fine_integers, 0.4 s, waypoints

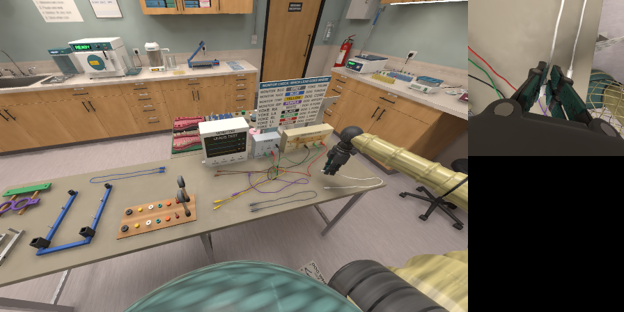R 544 -694 879, 1 3 -100, -90 43 0, 11. Base. Head -16 42. Camera 131 -39 1515, 71 -20 -67, -28 -96 -1
54448,-69355,87928,-16699,26354,304,1124,0,0,0,-2803,7316

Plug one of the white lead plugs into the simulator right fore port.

60334,-68598,89018,-10049,29499,173,606,-10,2,-9,-2783,7311
